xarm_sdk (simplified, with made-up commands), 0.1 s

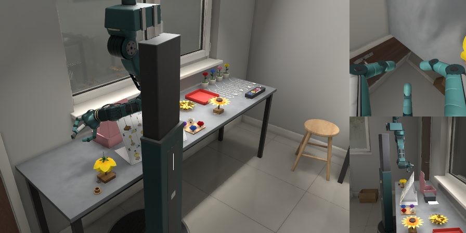R 280 162 240, 55 45 -71, -83 42 -37, 60, tips 0 -38 144, 33 19 144, -33 19 144. Base. Camera -724 1050 996, 41 -79 -46, -89 -46 0
arm.set_servo_cartesian([279.6, 162.1, 239.5, -152.5, 36.9, -99.9])
arm.set_gripper_position(342)
arm.move_thumb(0.0, -38.0, 144.3)
arm.move_index(32.9, 19.0, 144.3)
arm.move_middle(-33.1, 19.1, 144.3)
base.move(0.0, 0.0, 0.0)

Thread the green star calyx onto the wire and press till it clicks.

finish()
